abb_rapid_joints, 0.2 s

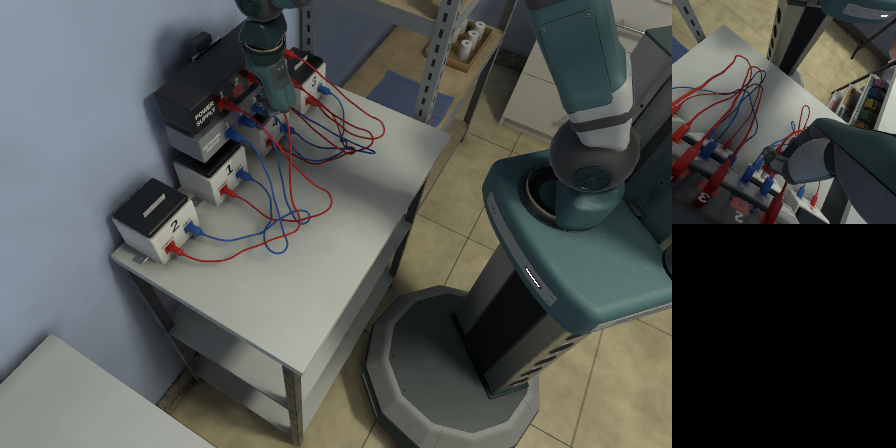R joints 35 27 96 55 -161, 487 -335 248, 37 -51 -78, -44 64 -63, 0, tips 44 53 114, 20 46 120, 6 40 64. Torso joints 714. Base. Camera 575 335 841, -20 -53 -82, -96 29 5
MoveAbsJ [35.4,27.2,95.6,55.1,-160.6], vmax, fine, tool0;
g_MoveTo 0.0;
Set_thumb [44.0,52.9,113.8];
Set_index [20.1,46.1,120.3];
Set_middle [5.6,40.0,63.9];
Set_torso [714.2];
Set_base [0.0,0.0,0.0];

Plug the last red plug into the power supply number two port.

MoveAbsJ [36.1,30.7,91.1,55.6,-160.5], vmax, fine, tool0;
Set_thumb [26.2,55.6,115.8];
Set_index [20.1,40.6,117.3];
Set_middle [5.6,40.0,63.8];
